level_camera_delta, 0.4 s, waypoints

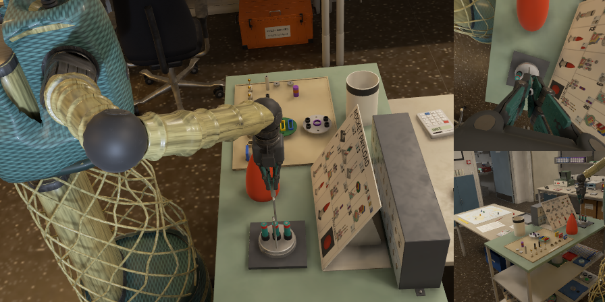R -21 1101 1085, 0 100 0, 100 0 -6, 7. Base. Camera 1349, -9 67 74, 99 13 0

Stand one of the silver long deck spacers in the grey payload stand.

R500511500500500500493 B500500500
